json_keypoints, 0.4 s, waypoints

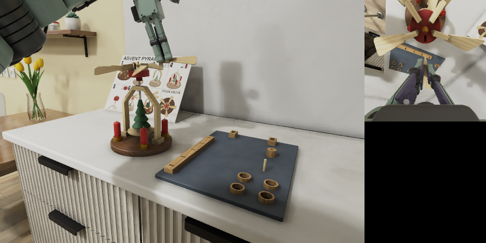R 827 52 271, 10 -28 -96, 94 35 0, 7. Base. Camera 284 -284 268, 86 43 -28, 46 -89 2
{"arm": {"points": [814.9, 84.9, 385.8, 814.6, 47.2, 271.0, 840.0, 56.6, 271.1]}, "base": [0.0, 0.0, 0.000]}

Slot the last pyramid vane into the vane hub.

{"arm": {"points": [809.0, 101.3, 385.6, 811.9, 64.2, 271.0, 830.9, 71.5, 270.9]}, "base": [0.1, 0.0, 0.000]}
